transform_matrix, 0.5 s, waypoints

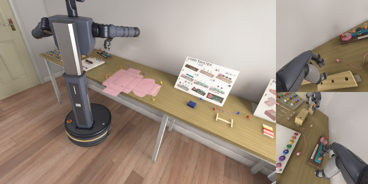R 503 -149 130, -4 -4 -100, 74 67 -6, 58, tips 15 10 125, 23 84 125, 6 83 126, -10 40 66, -21 39 59. L 561 199 133, 0 -1 -100, -97 26 0, 22, tips 15 -28 124, 24 -65 125, 7 -65 125, -10 -40 66, -22 -39 60. Base. Camera -1143 -526 723, 81 -2 -59, 3 -100 8
right matrix: -0.672 0.739 -0.043 0.503 0.740 0.671 -0.044 -0.149 -0.004 -0.061 -0.998 0.130; gripper: 0.058; thumb: 0.015 0.010 0.125; index: 0.023 0.084 0.125; middle: 0.006 0.083 0.126; ring: -0.010 0.040 0.066; little: -0.021 0.039 0.059
left matrix: -0.260 -0.966 0.003 0.561 -0.966 0.260 -0.006 0.199 0.005 -0.004 -1.000 0.133; gripper: 0.022; thumb: 0.015 -0.028 0.124; index: 0.024 -0.065 0.125; middle: 0.007 -0.065 0.125; ring: -0.010 -0.040 0.066; little: -0.022 -0.039 0.060
base: 0.000 0.000 0.000

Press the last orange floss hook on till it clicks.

right matrix: -0.672 0.741 -0.002 0.462 0.741 0.672 0.003 -0.149 0.004 0.000 -1.000 0.132; gripper: 0.060; thumb: 0.015 0.009 0.125; index: 0.023 0.085 0.125; middle: 0.006 0.084 0.126; ring: -0.010 0.040 0.067
left matrix: -0.260 -0.966 0.003 0.560 -0.966 0.260 -0.006 0.199 0.005 -0.004 -1.000 0.133; ring: -0.010 -0.040 0.065; little: -0.021 -0.039 0.060
